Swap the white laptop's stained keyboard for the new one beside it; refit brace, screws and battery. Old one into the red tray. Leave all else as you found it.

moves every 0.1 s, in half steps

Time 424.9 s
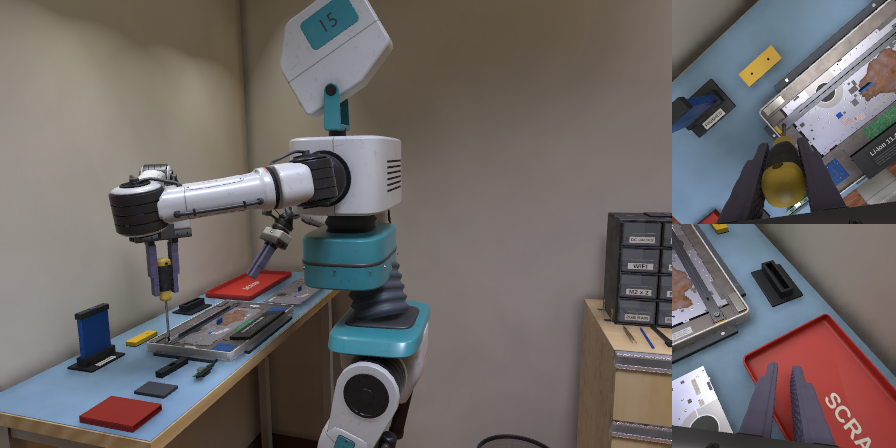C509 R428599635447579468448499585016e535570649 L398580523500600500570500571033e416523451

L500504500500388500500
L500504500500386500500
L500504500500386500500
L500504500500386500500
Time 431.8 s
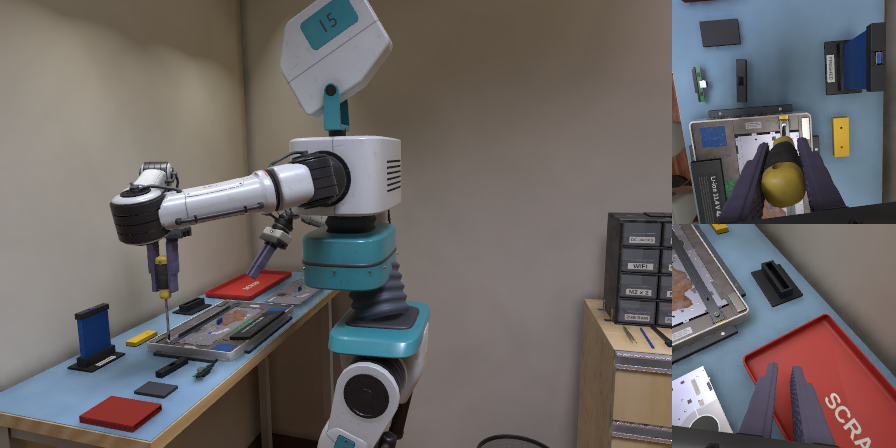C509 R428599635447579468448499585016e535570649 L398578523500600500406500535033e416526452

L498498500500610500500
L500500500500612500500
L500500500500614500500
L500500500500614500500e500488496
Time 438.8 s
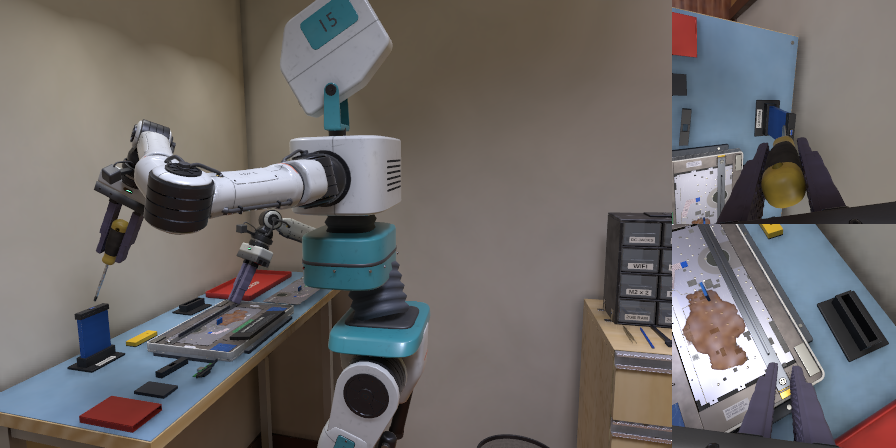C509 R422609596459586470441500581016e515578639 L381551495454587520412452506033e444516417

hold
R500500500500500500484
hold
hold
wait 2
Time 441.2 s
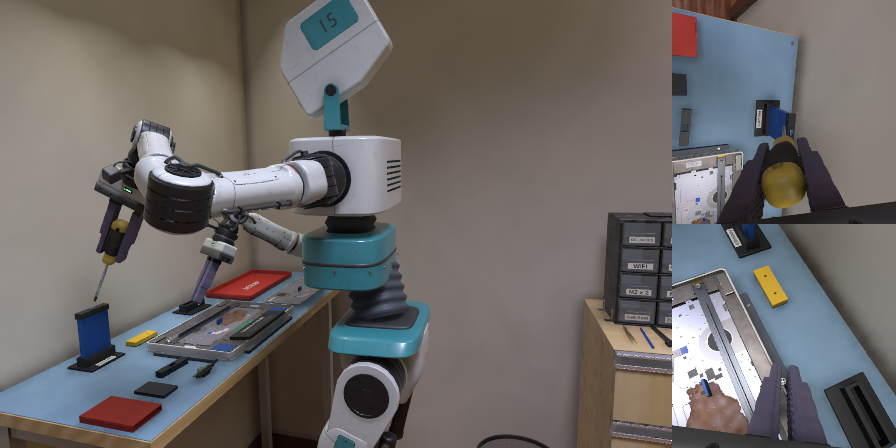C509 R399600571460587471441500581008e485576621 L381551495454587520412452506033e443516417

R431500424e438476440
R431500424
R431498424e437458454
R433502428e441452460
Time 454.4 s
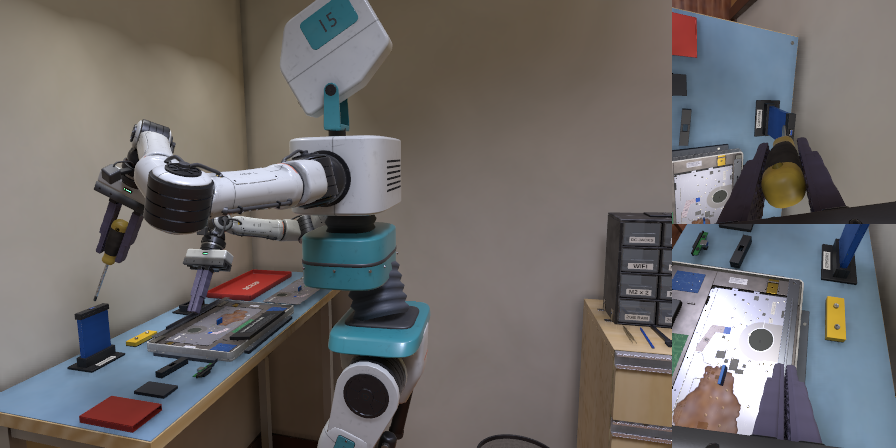C509 R402605562481582446406500533002e478561636 L381551495454587520412452506033e444516417

R492518502
R500512500
hold
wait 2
R502500500500500500514
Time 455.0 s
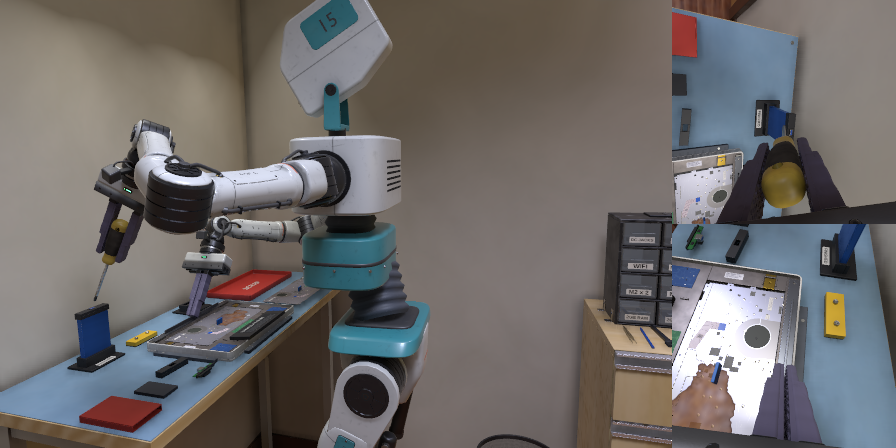C509 R401608562481582446406500533002e478562635 L381551495454587520412452506033e444516417

hold
R500500502
hold
hold
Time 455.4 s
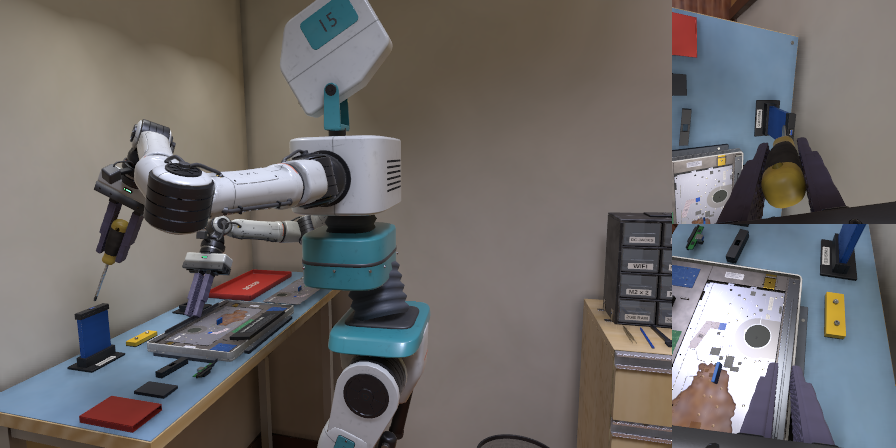C509 R401608562481582446406500533015e478562635 L381551495454587520412452506033e444516417

R500500500
R500494500
R500480500
R506466498
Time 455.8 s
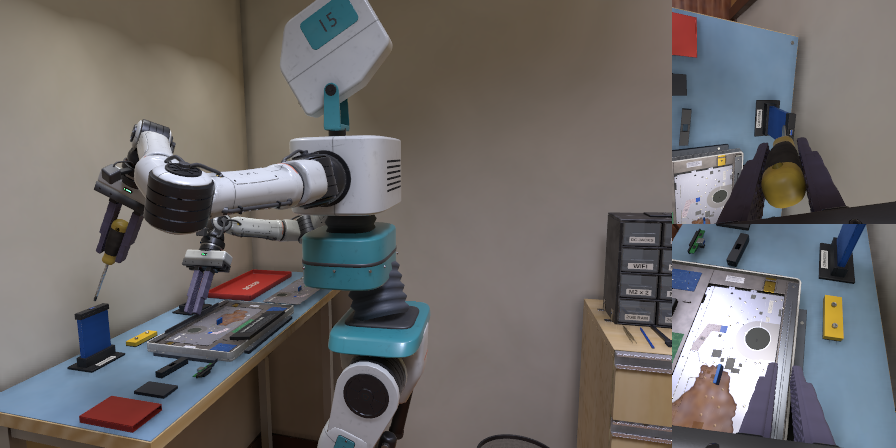C509 R401606562481582446406500533016e478561636 L381551495454587520412452506033e444516417

R518456495
R537460488502498500500
R563474478504498498500
R572492473
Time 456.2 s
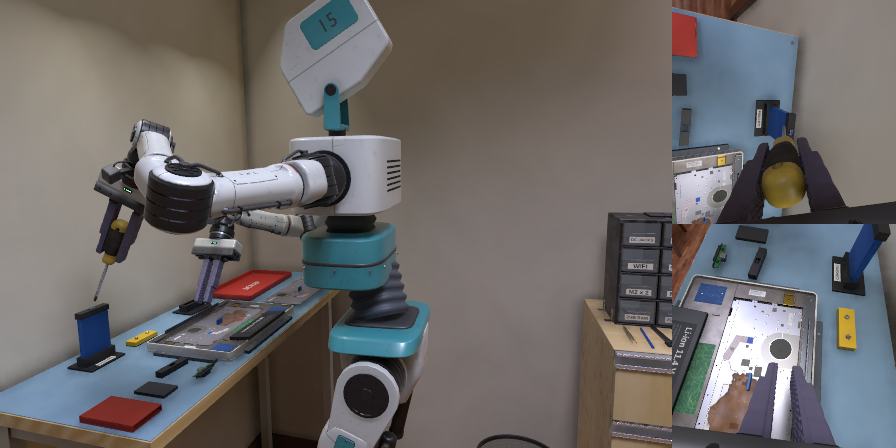C509 R411597559481583448406500533016e479560639 L381551495454587520412452506033e444516417

R567508478502500498500e526520506
R545518485
R521524491
R506520496
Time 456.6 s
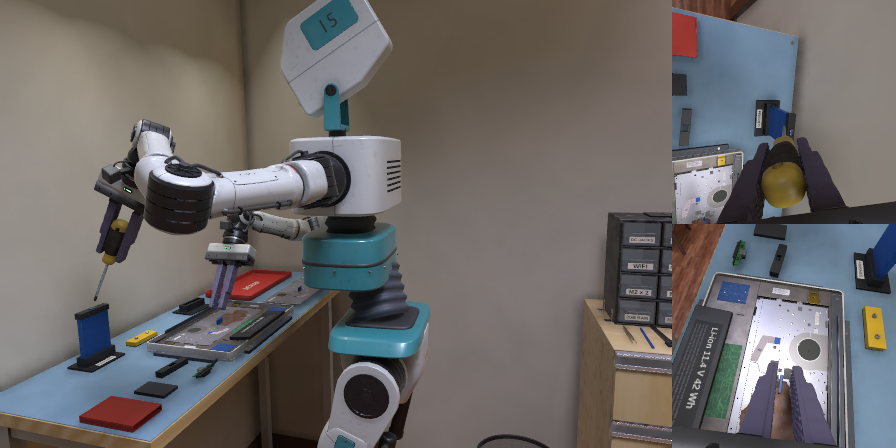C509 R420601556482584448406500533016e484564640 L381551495454587520412452506033e443516417

R502510500
R500502500502500500500
hold
hold
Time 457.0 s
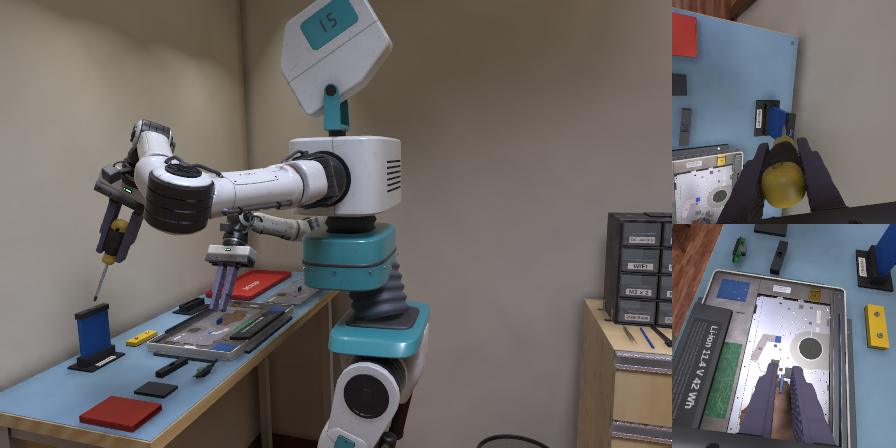C509 R420602556482584449406500533016e484564640 L381551495454587520412452506033e443516417

R500510500
R500520502
R500524502
R500524500
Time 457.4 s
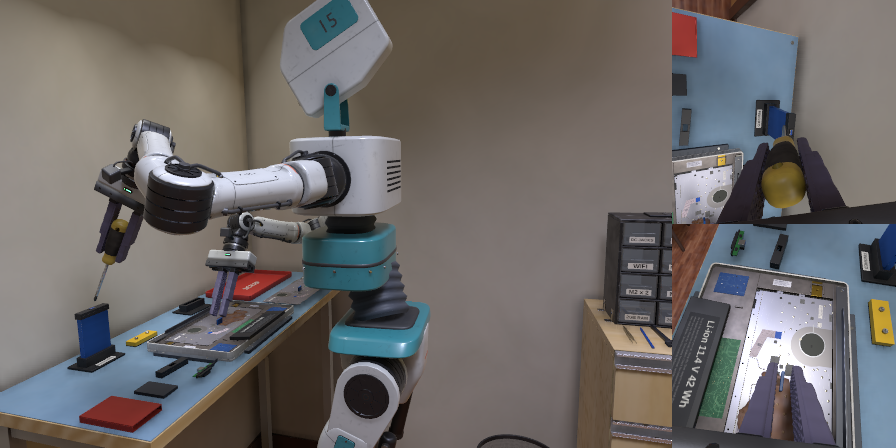C509 R420606556482584449406500533016e486565640 L381551495454587520412452506033e443516417

R500522500
R500516500
R500510500
R500504500
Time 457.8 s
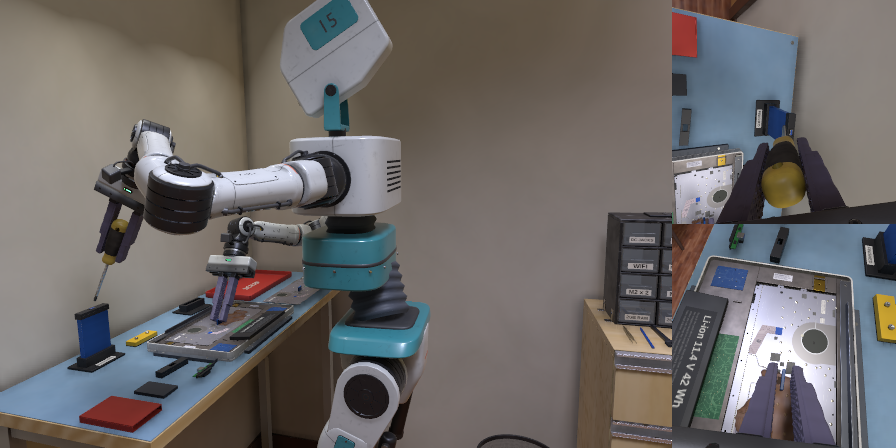C509 R420609556482584449406500533016e487566639 L381551495454587520412452506033e443516417

hold
R500500500500500500484
hold
hold
hold
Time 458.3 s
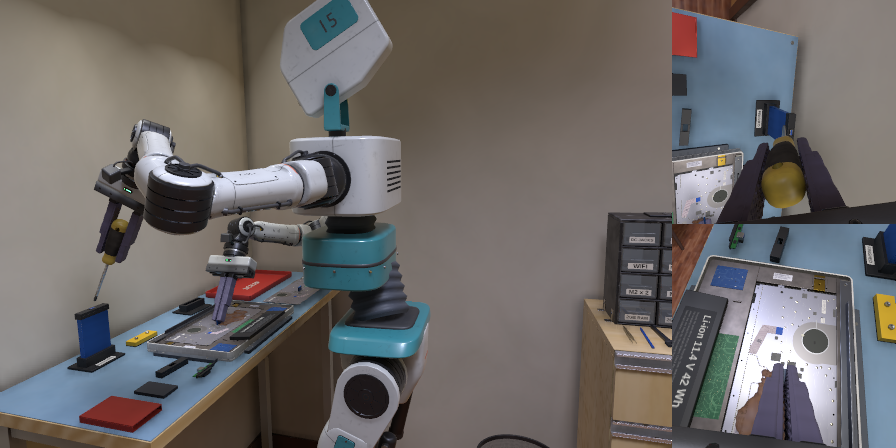C509 R420609556482584449406500533003e487566639 L381551495454587520412452506033e443516417

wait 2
R500490500
R500476500
R500458502
R501446512
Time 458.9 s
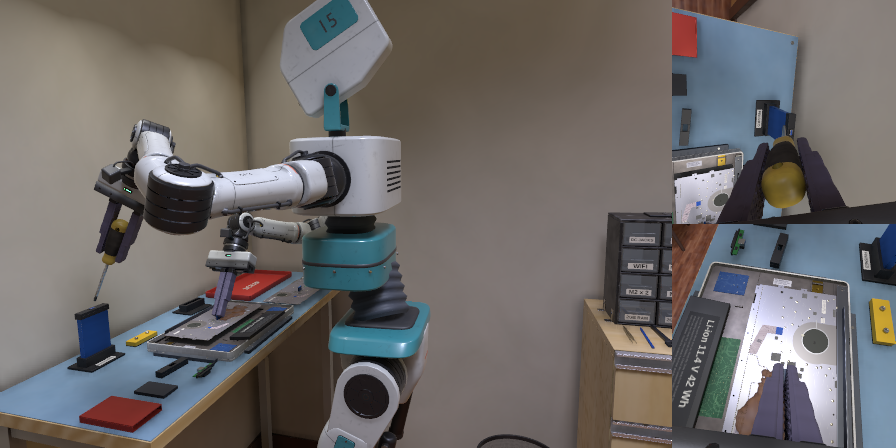C509 R420604556482584449406500533003e485565640 L381551495454587520412452506033e443516417

R503456542
R503476576
R504490598
R507498606
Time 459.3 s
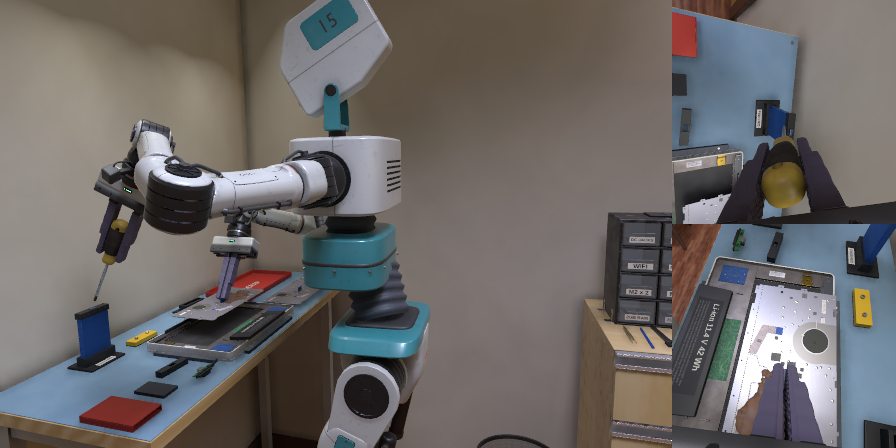C509 R420598568482584449406500533003e491560649 L381551495454587520412452506033e444516417

R507500608
R507500610
R505500610
R505500610
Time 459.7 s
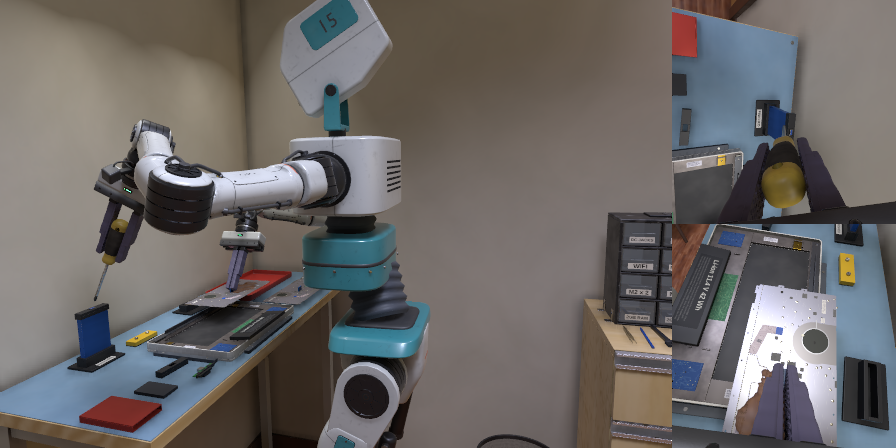C509 R422598595482584448406500533003e502554658 L381551495454587520412452506033e444516417

R505500610
R507500610
R507500610
R505500608
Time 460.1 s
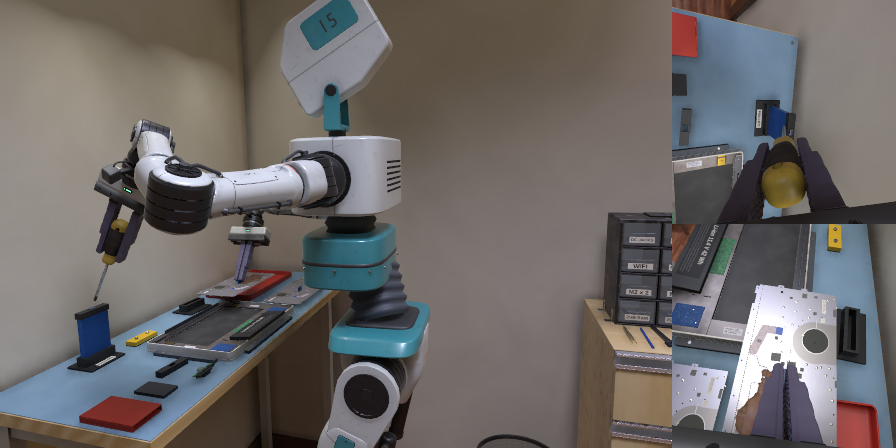C509 R423598620482584448406500533003e509548664 L381551495454587520412452506033e444516417

R505500608
R505500610
R507500610
R507500608
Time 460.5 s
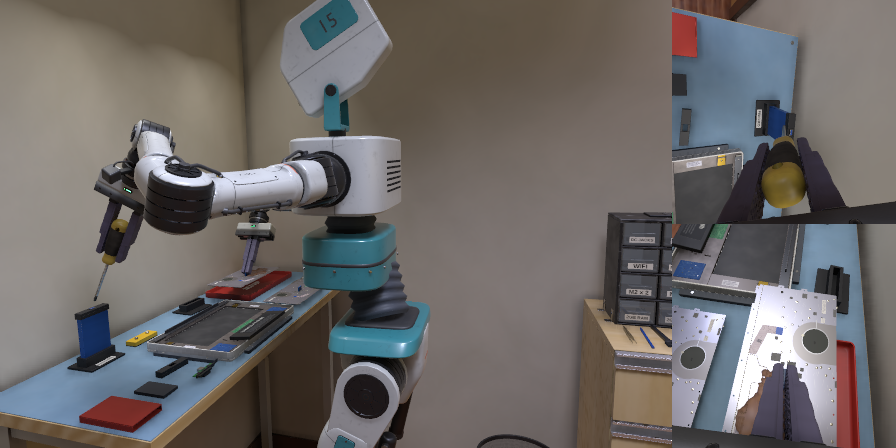C509 R424598641482584448406500533003e510545666 L381551495454587520412452506033e444516417

R504504598
R503508584
R501520554
R501528522
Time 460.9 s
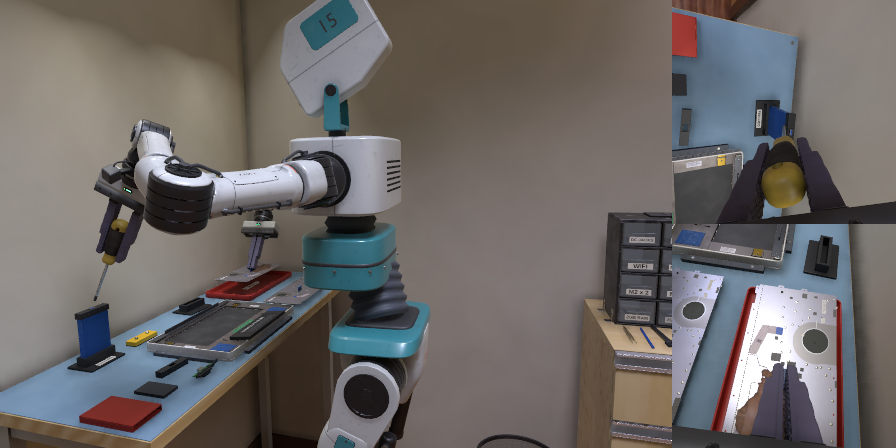C509 R425600662482584448406500533003e505543665 L381551495454587520412452506033e443516417

R500520504
R500506500500500500500
hold
hold
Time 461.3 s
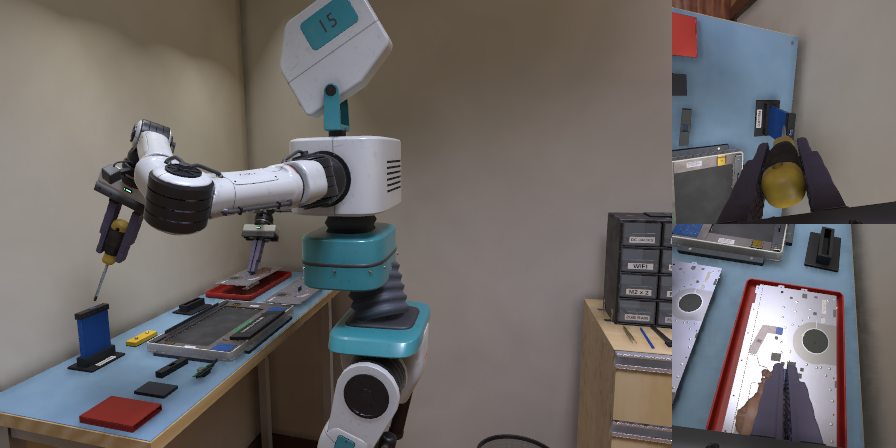C509 R425602663482584449406500533003e504543665 L381551495454587520412452506033e443516417

R500512498
R500524498
R502532498
R500532498
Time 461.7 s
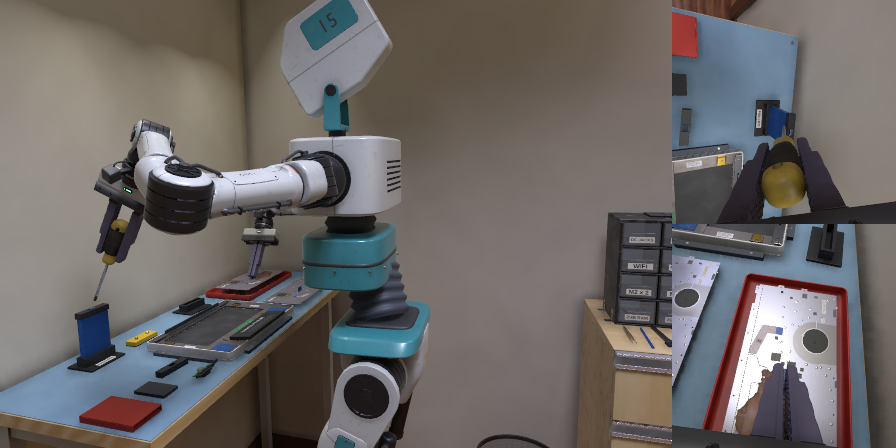C509 R425607663482584449406500533003e504545664 L381551495454587520412452506033e443516417

R500526500
R500518500
R500510500
hold
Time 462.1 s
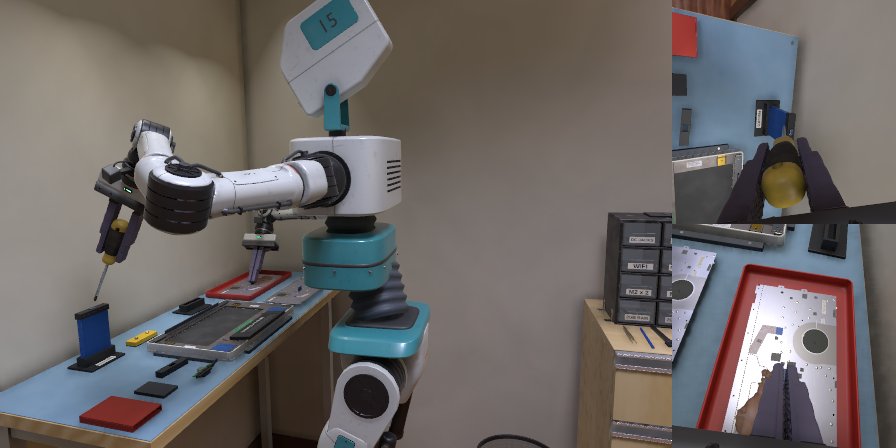C509 R425611663482584449406500533003e503546663 L381551494454587520412452506033e443516417

hold
R500504500500500500513
hold
hold
hold
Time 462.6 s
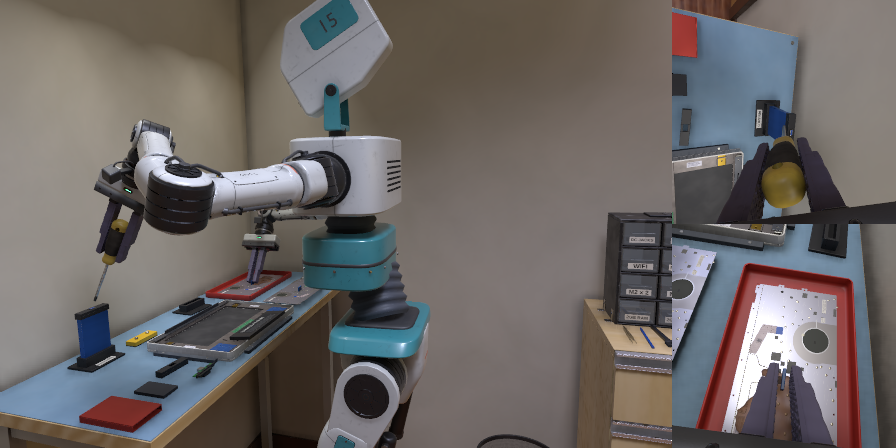C509 R425611663482584449406500533016e503546663 L381551495454587520412452506033e443516417

hold
hold
R500496500
R500482500
R502464498
